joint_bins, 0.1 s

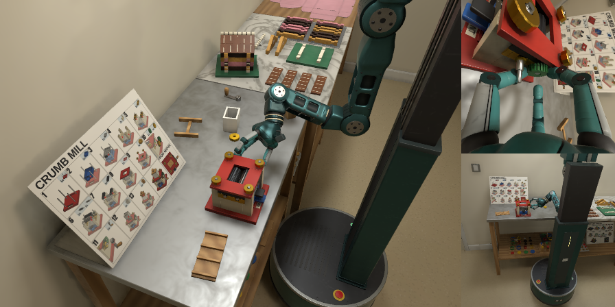R joints -11 -9 119 56 -105 11, 360 246 941, 45 79 -42, 87 -27 42, 34, tips 0 -29 152, 22 13 152, -18 11 151. Torso joints 717. Base. Camera 88 965 1700, 28 -67 -69, -92 -39 0

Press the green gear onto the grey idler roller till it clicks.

129 128 128 128 127 128 0 128 133 125 122 125 124 133 125 125 128 128 128 128
